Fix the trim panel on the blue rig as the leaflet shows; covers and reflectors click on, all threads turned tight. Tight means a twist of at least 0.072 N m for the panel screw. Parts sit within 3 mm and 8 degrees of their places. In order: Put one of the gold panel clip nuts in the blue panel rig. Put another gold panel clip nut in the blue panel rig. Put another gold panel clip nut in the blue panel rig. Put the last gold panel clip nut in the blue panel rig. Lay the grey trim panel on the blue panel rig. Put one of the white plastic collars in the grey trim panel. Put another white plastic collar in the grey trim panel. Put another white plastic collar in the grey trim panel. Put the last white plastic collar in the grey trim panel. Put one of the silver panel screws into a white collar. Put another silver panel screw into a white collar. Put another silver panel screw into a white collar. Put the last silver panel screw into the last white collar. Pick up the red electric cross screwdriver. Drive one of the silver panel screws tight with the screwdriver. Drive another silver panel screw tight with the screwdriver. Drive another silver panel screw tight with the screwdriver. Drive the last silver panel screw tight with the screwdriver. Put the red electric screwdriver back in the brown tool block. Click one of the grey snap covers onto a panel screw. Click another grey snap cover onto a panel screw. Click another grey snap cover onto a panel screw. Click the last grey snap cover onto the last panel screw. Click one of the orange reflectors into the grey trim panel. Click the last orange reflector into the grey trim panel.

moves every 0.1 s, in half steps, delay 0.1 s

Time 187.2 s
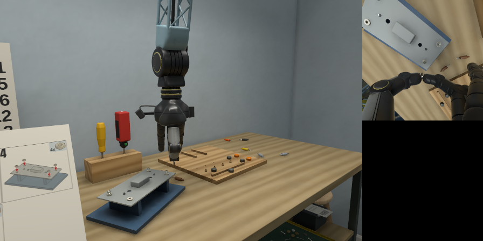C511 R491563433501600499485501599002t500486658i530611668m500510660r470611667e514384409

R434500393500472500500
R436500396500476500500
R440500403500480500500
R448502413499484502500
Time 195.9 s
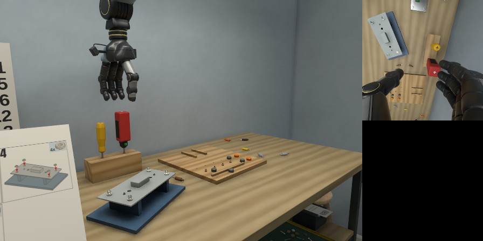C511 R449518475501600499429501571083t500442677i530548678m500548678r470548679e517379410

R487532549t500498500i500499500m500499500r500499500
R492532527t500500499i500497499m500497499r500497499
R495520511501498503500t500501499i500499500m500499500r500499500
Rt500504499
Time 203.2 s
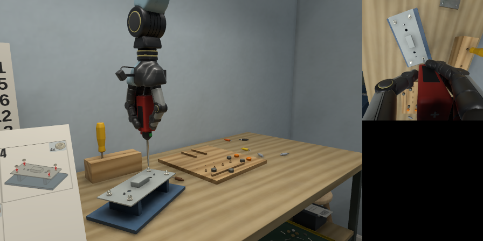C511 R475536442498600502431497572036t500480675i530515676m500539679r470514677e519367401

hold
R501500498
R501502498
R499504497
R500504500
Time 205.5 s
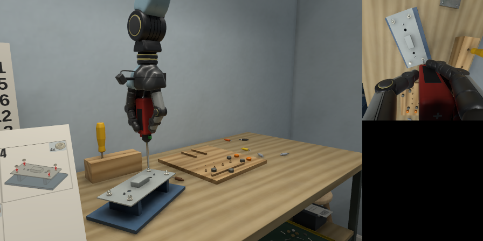C511 R475539442498600503431496572036t500481674i530516677m500540678r470516677e518369402

hold
hold
hold
R501512498
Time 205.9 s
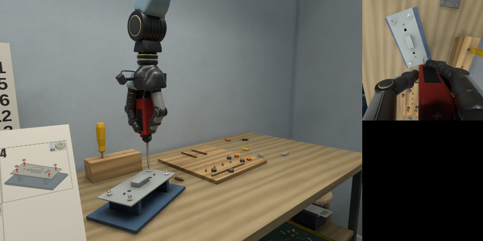C511 R475539442498600503431496572036t500481674i530515677m500540678r470515677e518369402

hold
R501512498
Rt500514495
R503514499498502499500
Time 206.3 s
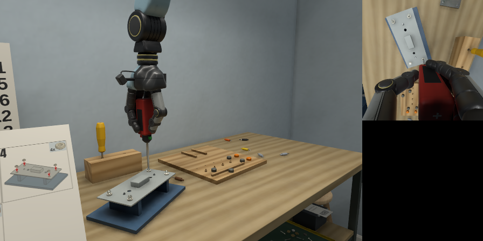C511 R475539442498600503431496572035t500481674i530515677m500540678r470515677e518369402

hold
hold
hold
hold
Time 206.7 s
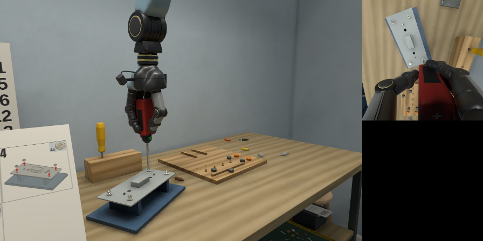C511 R475539442497600503432496573036t500481674i530515677m500540678r470515677e518369402

hold
R500514500
hold
hold
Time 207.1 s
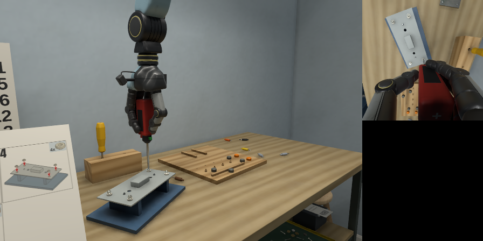C511 R475540442497600503432496573036t500481674i530515677m500539678r470515677e518369403

Rt500516493i500495498m500481497r500494497
R501512498500502500500
hold
R497498501500500500500
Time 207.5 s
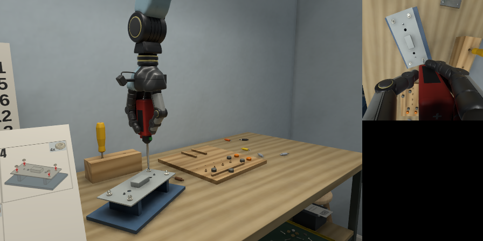C511 R475540442497600503431496572036t500481674i530514676m500540678r470513676e518369403

R497498501m500479496r500497499
hold
Ri500499500
hold
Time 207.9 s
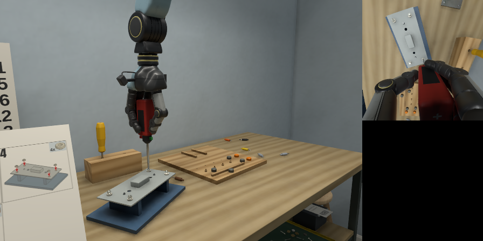C511 R475540442497600503430496571036t500481674i530513676m500540679r470513676e519369403

R498500499500502500500
R500500500500496500500
R500498500500490500500
R500498500500488500500
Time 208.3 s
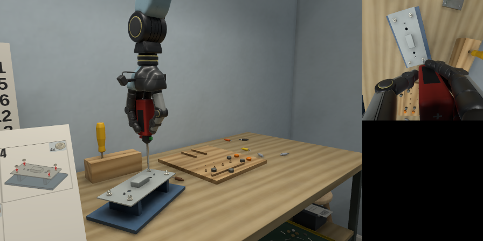C511 R475540442497600503427496569036t500481674i530514676m500540679r470513676e519369403

R500494500500490500500i500497499m500478496r500499500
R502490501500494500500
R501484503500496500500
R502480501
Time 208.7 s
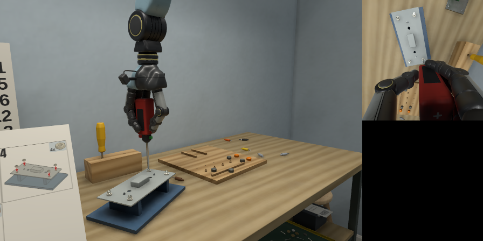C511 R475539442497600502423497564036t500481674i530514676m500540679r470513676e520368404

R503478499
R511478496500502500500
R523478493500504500500
R544486488500508500500
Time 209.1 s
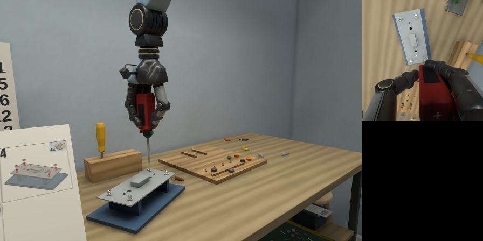C511 R477534442497600502423497564036t500481674i530514676m500540679r470513676e522365403

R558494481500510500500
R556498480498512499500
R546500482498510499500t500515494r500501500
R535502488500506500500
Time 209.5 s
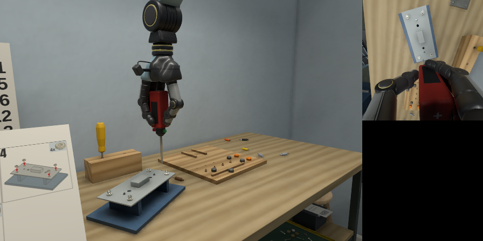C511 R487533438498600502428497569036t500481674i530514676m500540679r470513676e525360403

R521502492
R510500498
R503500499
hold
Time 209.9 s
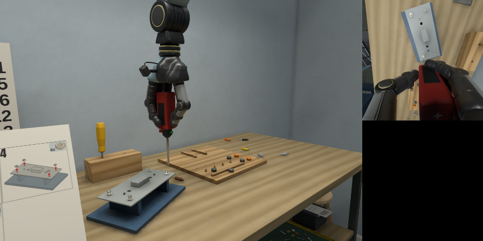C511 R491534437497600502429497570036t500481674i530514676m500540679r470513676e527359404

hold
hold
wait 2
R501502494502500501500
R499504488503500504500
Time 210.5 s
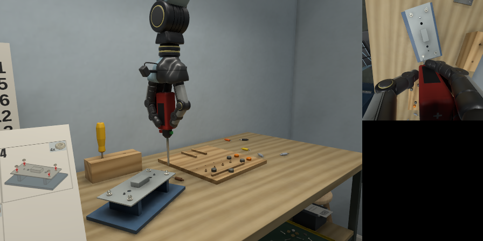C511 R491534437498600502429497570036t500481674i530514676m500540679r470513676e527359404

R495506487
R495506493
R495506496
R498506499
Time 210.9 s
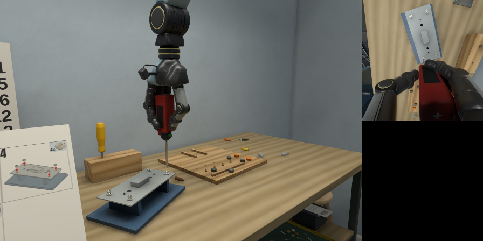C511 R490536435496600503429495570036t500481674i530514676m500540679r470513676e526360403

Ri500498499m500478495r500502501
hold
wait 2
R498500499
R498504499
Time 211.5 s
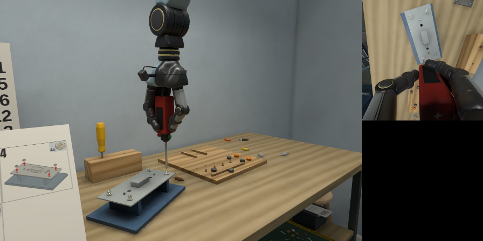C511 R490537435496600503429495570036t500481674i530514676m500540679r470513676e525360403

R500506500
R501506498
hold
R500500500
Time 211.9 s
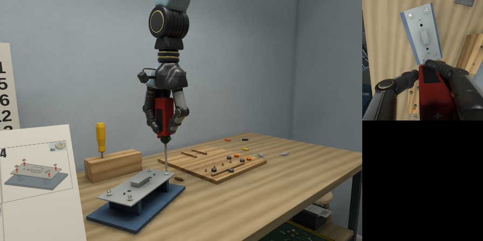C511 R490538434496600503429495570036t500481674i530514676m500540679r470513676e525361404

R500500500
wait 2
R500502500
R500506500
R500510500
R500510500500502500500
